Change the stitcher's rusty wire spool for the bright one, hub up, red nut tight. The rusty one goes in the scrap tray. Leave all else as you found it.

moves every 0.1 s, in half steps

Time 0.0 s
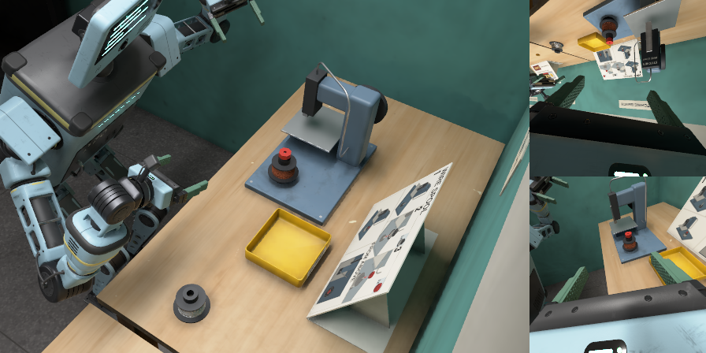C548 R471728458559535573577502437110e401776414 L501709577549545425587474541110e470752655

hold
B497503502
B489510505
B478518510
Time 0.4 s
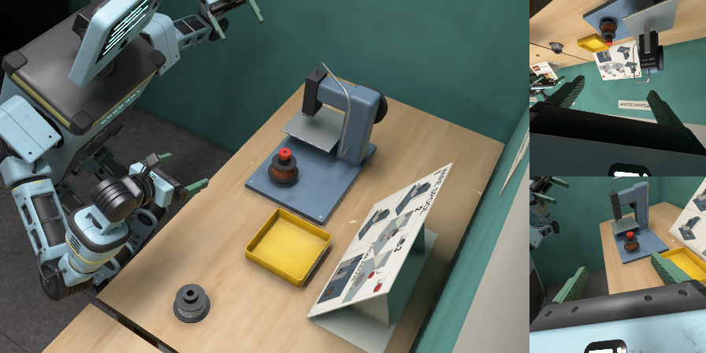C548 R471729462558535574578502437110e401776416 L499709581549546426587474542110e469752658

B470524513
B468526515
B470525514
B477520511
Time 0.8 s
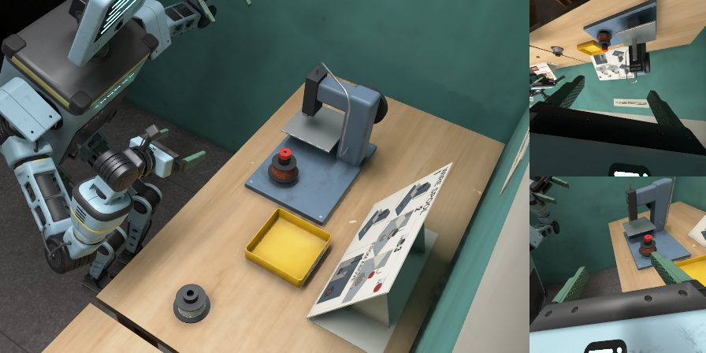C548 R467728483555535576581502441110e400776433 L490709603552545428585474546110e457752677

B487511506
hold
hold
hold
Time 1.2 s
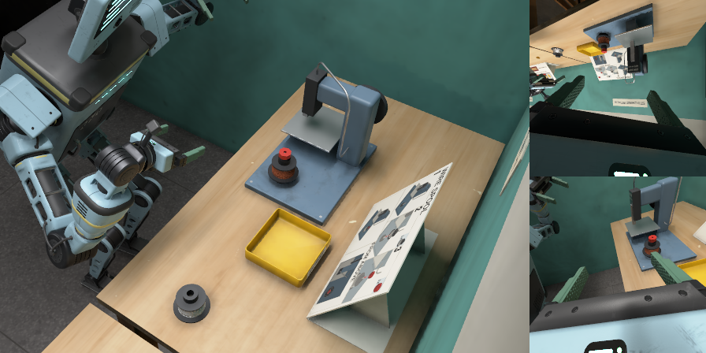C548 R467728485555535576581502441110e399776437 L489709605553545428585474546110e454752682

hold
hold
hold
hold
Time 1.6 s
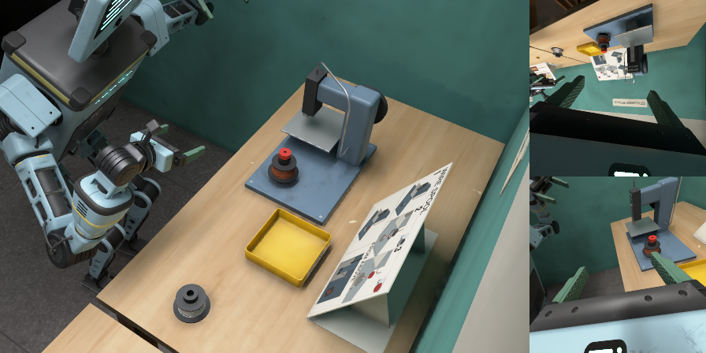C548 R467728485554535576581502441110e400776437 L489709606553545428585474546110e454752682

hold
Le512504491
Le520508486
Le525510482
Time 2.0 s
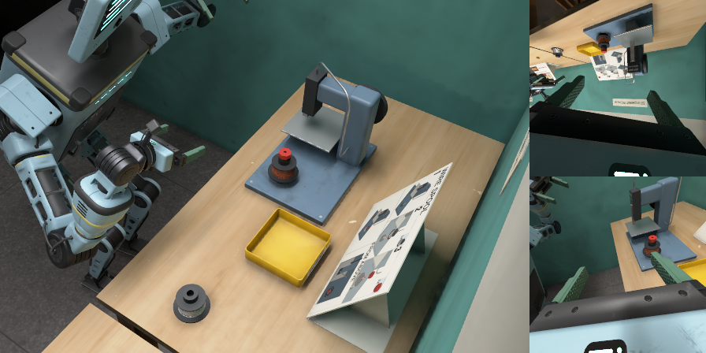C548 R467728485554535576581502441110e400776437 L489709606553545428585474546110e456753681

Le526510480
Le528510477
L501500498e528508477
Le533510473
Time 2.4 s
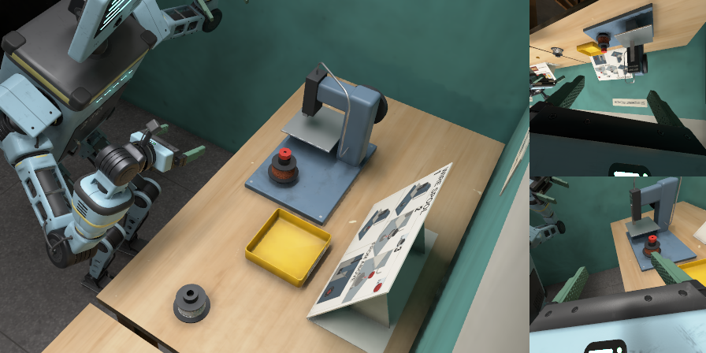C548 R467728485554535576581502441110e399776437 L489709606553545428585474546110e462755676

Le534510471
Le532508470
Le529506471
hold
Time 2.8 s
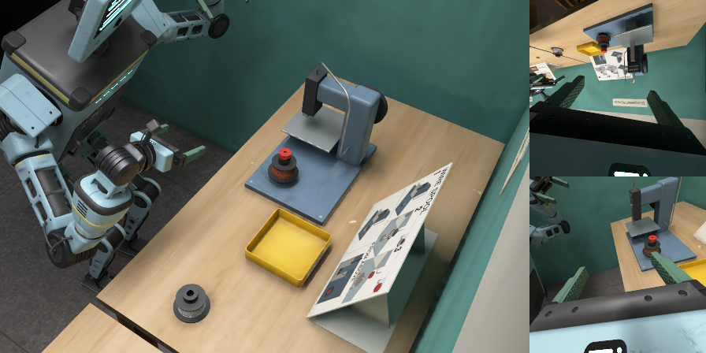C548 R467728485554535576581502441110e400776437 L489709606553545428585475546110e469757669

hold
hold
L504510493511504497460e494494510
L512526484521510496460e489490514
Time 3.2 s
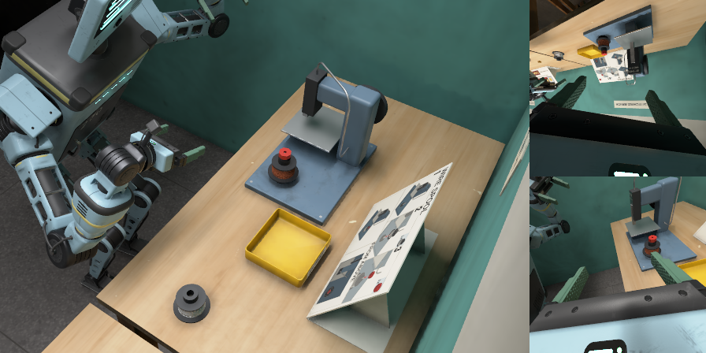C548 R467728485554535576581502441110e399776437 L490710605552549430585471543098e469756670

L522546467528512496460
L531562449531514495500
L536570433529516494500
L534566425526516495500
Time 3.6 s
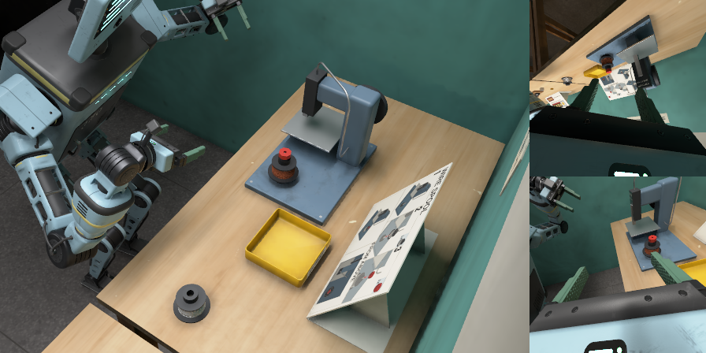C548 R467728485554535576581502441110e400776437 L497724593546562436588461526065e468754672

L528556426523514497500e519466495
L522544432520512498500e545488464
L522538429518512497500e561504437
L522534417518512497500e570504414
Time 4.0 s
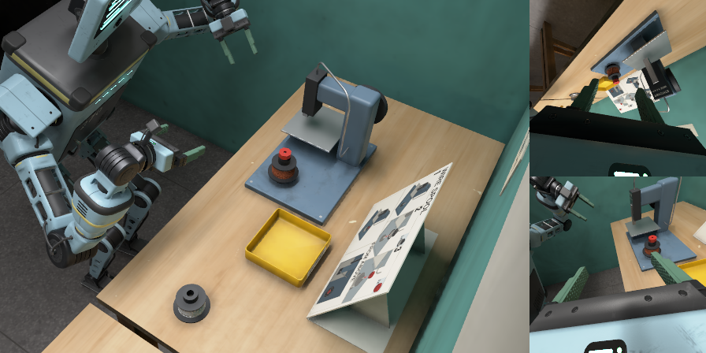C548 R467728485554535576581502441110e400776437 L502734577542570443589456512065e476750665

L519532406520514498500
L515524397523516497500e568480394
L512516395524518498500e558454407
L510508394524520498500e549442406
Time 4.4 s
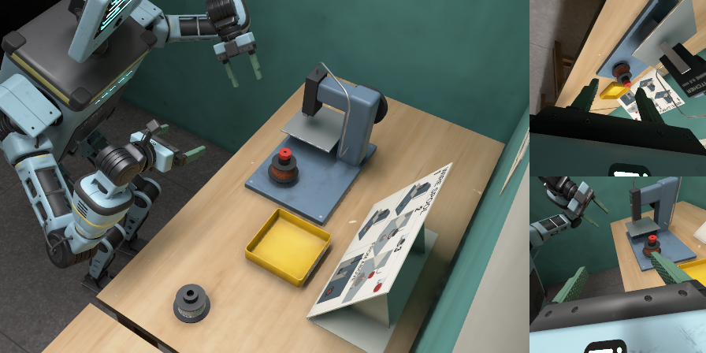C548 R467728485554535576581502441110e400776437 L506739555536579451589455493065e490746644

L510500394523520500500e542438404
L509494396525520501500e533434398
L510490398525522501500e522430397
L511486400524524503500e512430395
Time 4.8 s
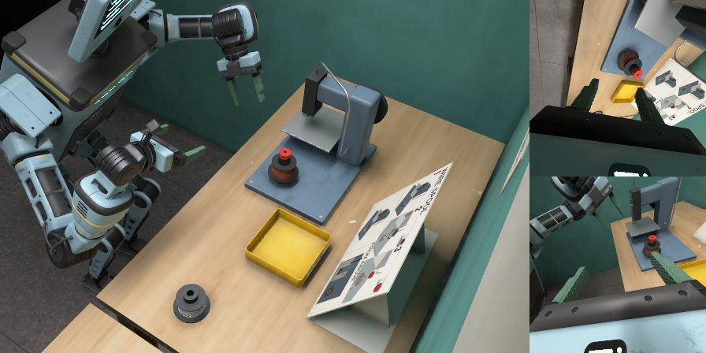C548 R467728485554535576581502441110e400776437 L508739533528588462586459470065e498732621

L517488405526526504500e502432396
L523492416526526504500e494444401
L532498428525526506500
L539508442524528507500
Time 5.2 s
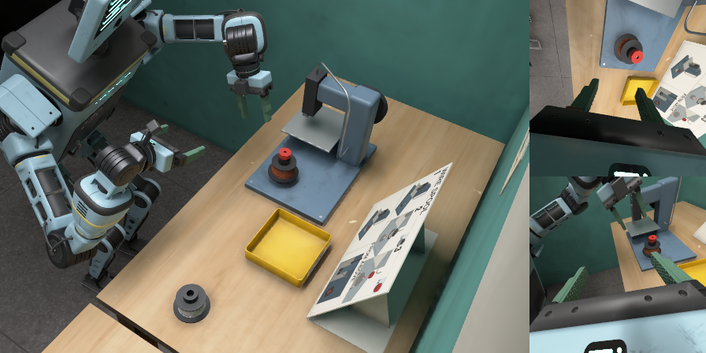C548 R467728485554535576581502441110e400776437 L514738516519595476580471447065e497720600

L547520456523528509500
L552534471522528511500
L555544482522530511500
L554552492520530510500
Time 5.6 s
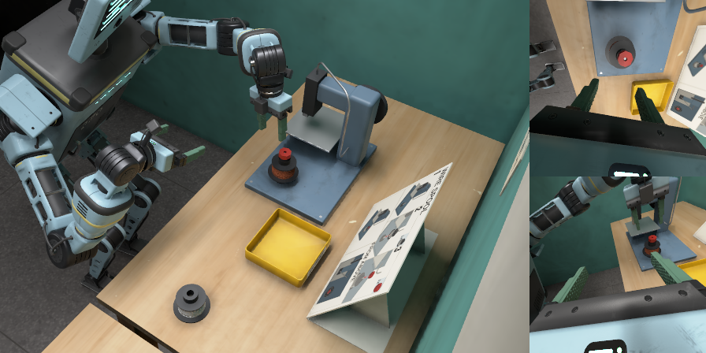C548 R467728485554535576581502441110e400776437 L525746511508599490567487427065e492717583

L545550499519528511500
L531540502516524512500
L517528503511518509500
hold
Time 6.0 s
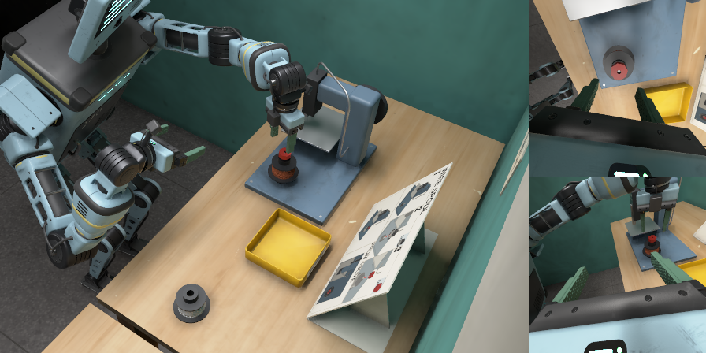C548 R467728485554535576581502441110e400776437 L531753511500600500556500417065e487717571

L502504501502502501500
hold
hold
L505518503500520500500
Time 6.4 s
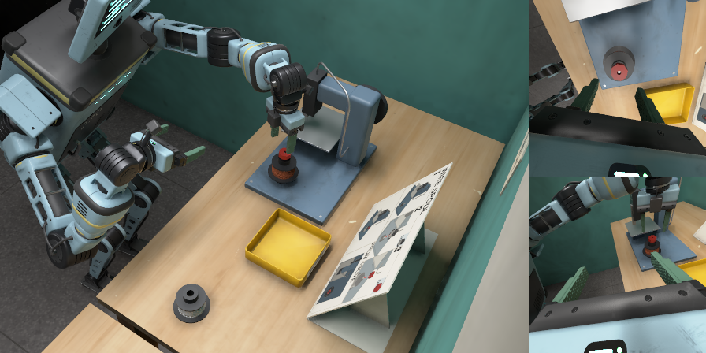C548 R467728485554535576581502441110e400776437 L531753511500600500555500417065e486717570

L511534509500542500500
L514542511499550502500
L514540508499550502500
L507538504500548500500
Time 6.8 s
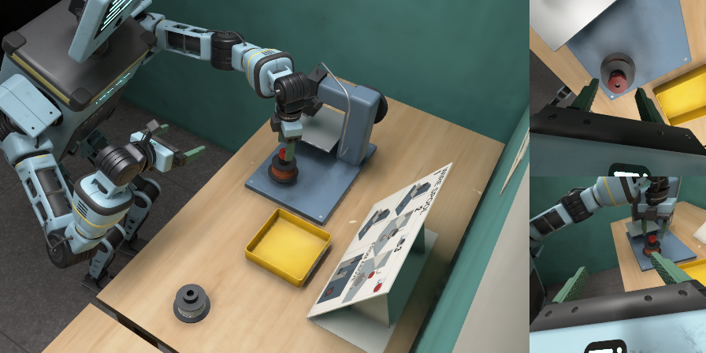C548 R467728485554535576581502441110e400776437 L534762513500600500520500402065e488722573

L502532501500548500500
L500524500500548500500
L500518500500546500500
L500510500500528500500
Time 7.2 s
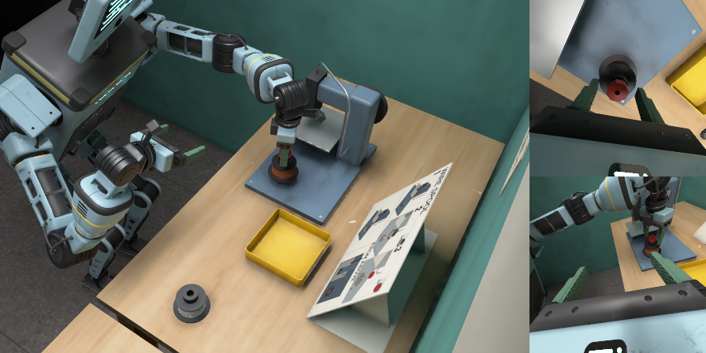C548 R467728485554535576581502441110e400776437 L534767513500600500486500401065e489725574

L500502500500510500500
hold
hold
L500500500500498500460
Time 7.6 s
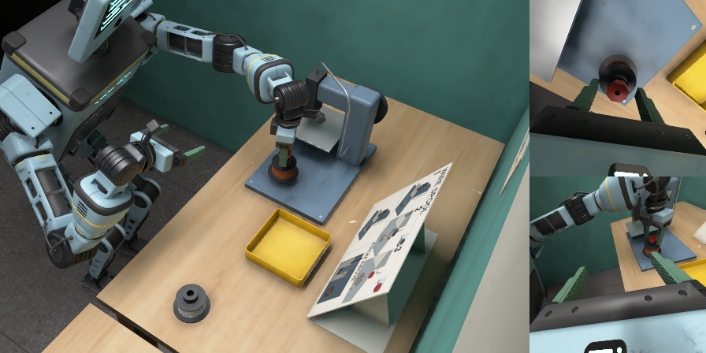C548 R467728485554535576581502441110e400776437 L534767513500600500484500401064e489725575

L500500500500500500460
L500500500500500500460
L500500500500500500460
L501500498500500500490
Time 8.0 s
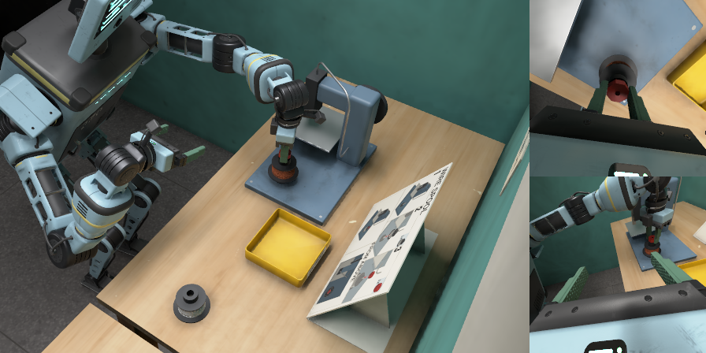C548 R467728485554535576581502441110e400776437 L534767513500600500484500401035e489725575

L501500498500500500490
L501500498500492500490
L500500500498452499500
L500500500498408499500
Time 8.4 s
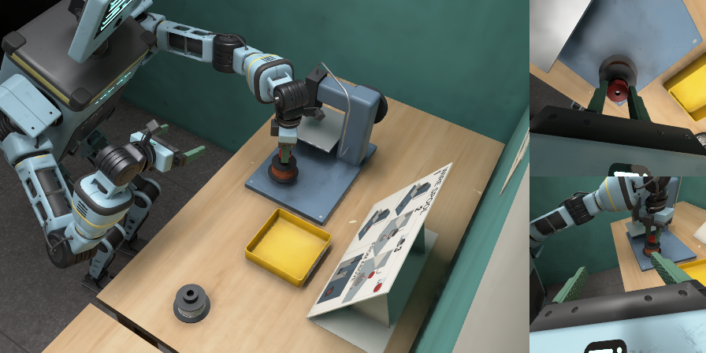C548 R467728485554535576581502441110e400776437 L534767513500600500508500400035e490725575

L501500498498388499500
L501500498498384499500
L501500498498384499500
L501500498499386497500
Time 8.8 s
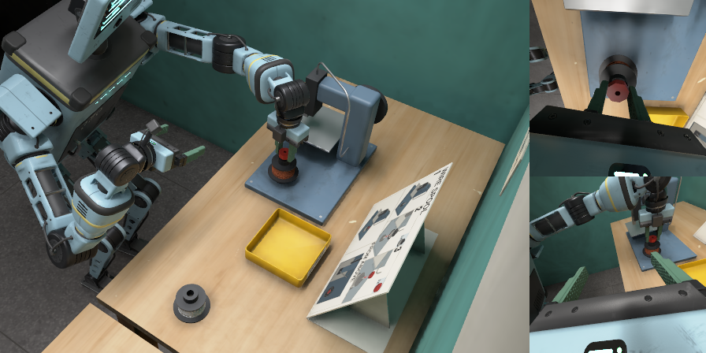C548 R467728485554535576581502441110e400776437 L534767513500600500574500433035e489725574

L501500498499386497500
L501500498499384497500
L501500498499384497500
L501500498501384498500
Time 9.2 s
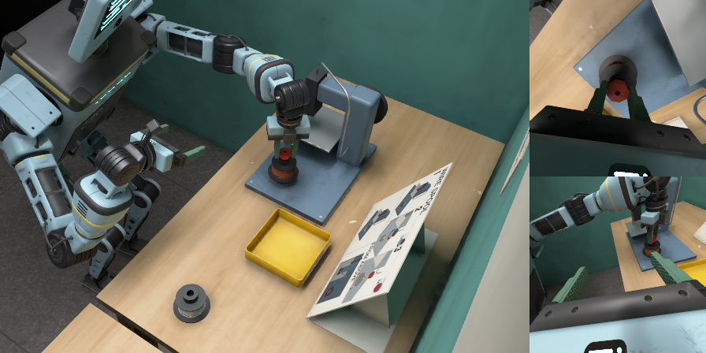C548 R467728485554535576581502441110e400776437 L534767513499600500597501523035e489726574

L501500498501384498500
L501498498502384497500
L501498498502386497500
L501498498501386498500
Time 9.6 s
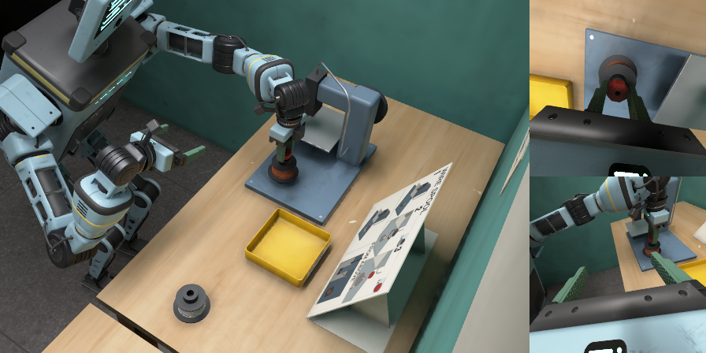C548 R467728485554535576581502441110e400776437 L534767513499600499546501589035e490726575

L501498498501384498500e499508495
L501498498501384498500
L501498498501384498500
L501498498503384499500
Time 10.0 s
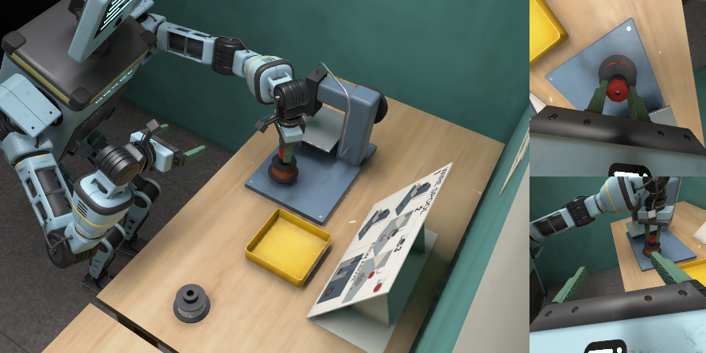C548 R467728485554535576581502441110e399776437 L534767513500600499462501592035e490728575

L501498498503386499500
L501498498503386499500
L501498498503384499500
L501498498500384500500
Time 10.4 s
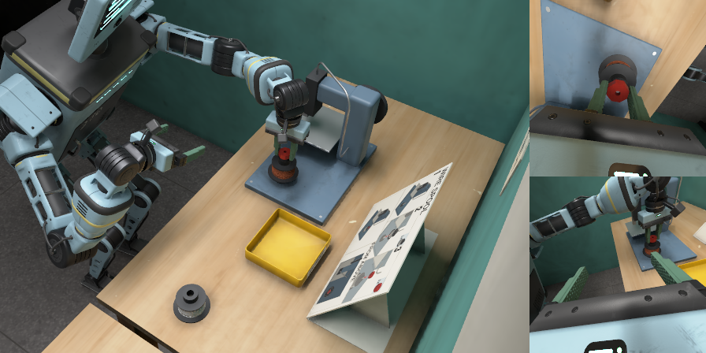C548 R467728485554535576581502441110e399776437 L534767513500600500405500532035e489728574

L501498498500384500500
L501498498500392500500
L501498498500432500500
L501498498500474500500
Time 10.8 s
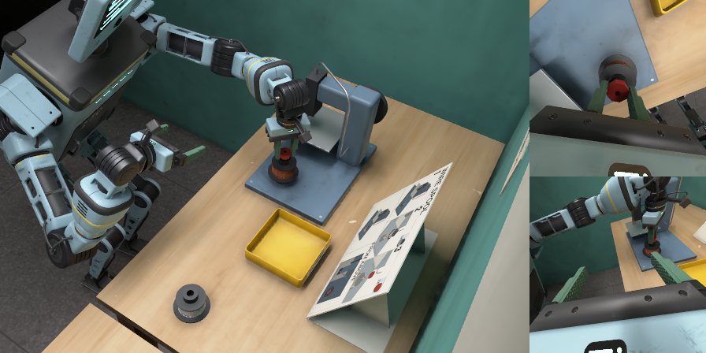C548 R467728485554535576581502441110e399776437 L534767513500600500405500470035e489729573

hold
hold
L501498498500502500510
hold
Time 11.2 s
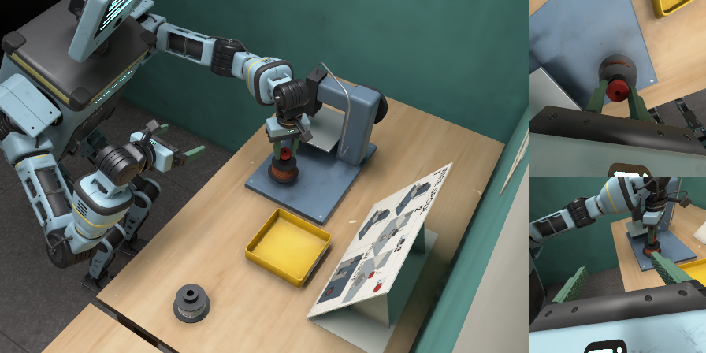C548 R467728485554535576581502441110e399776437 L534767513500600500405500470044e489729573

hold
hold
L499500502500508500500
L500500500500550500500
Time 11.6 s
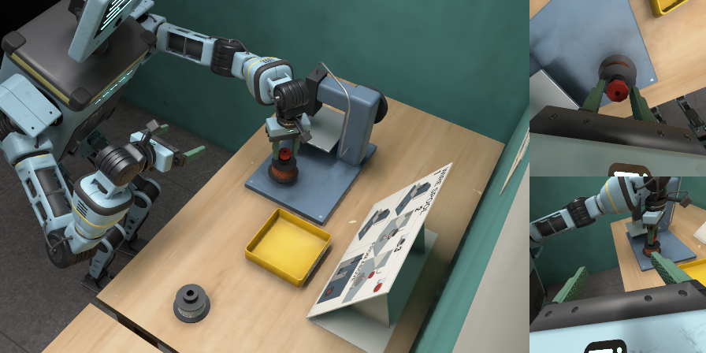C548 R467728485554535576581502441110e399776437 L534767513500600500403500476045e489729573

L500502500500594500500
L500500500500614500500
L500500500500616500500
L500500500500614500500
